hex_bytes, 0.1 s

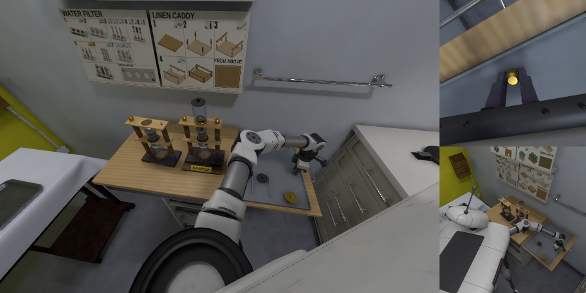R 414 680 449, 0 100 -1, -37 -1 -93, 21. Base. Head -21 47. Camera 672, 0 73 68, 100 0 0

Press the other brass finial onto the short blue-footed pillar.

7CE81B77B800800800FFF800800800800800
